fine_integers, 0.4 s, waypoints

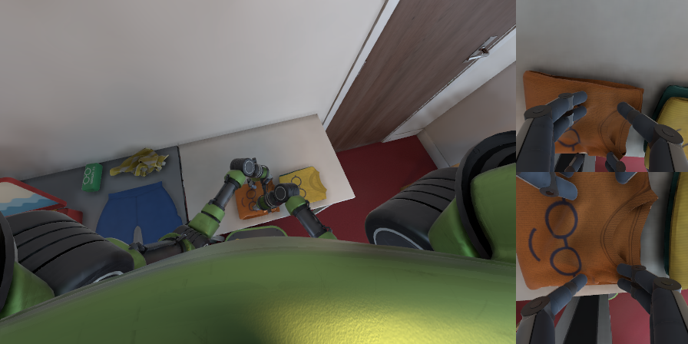R 273 -65 55, 5 1 -100, 14 -99 0, 42, tips 0 -30 145, 12 29 146, -12 29 146. L 392 -52 55, -5 -1 -100, 14 -99 0, 42, tips 0 30 145, 12 -29 147, -12 -29 147. Base. Camera 88 -7 990, 36 -4 -93, -12 -99 0
27282,-6525,5478,-31289,-2250,-796,4177,0,-2980,14506,1151,2911,14616,-1152,2901,14619,39230,-5177,5494,31307,2188,-804,4223,0,3022,14523,1152,-2925,14698,-1151,-2898,14666,0,0,0

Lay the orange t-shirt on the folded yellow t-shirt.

27220,-7638,3824,-31286,-2245,-787,4229,0,-3006,14511,1152,2946,14623,-1151,2935,14626,39363,-6467,3962,31303,2317,-820,4176,0,2990,14484,1151,-2940,14678,-1152,-2886,14672,-2,5,-1
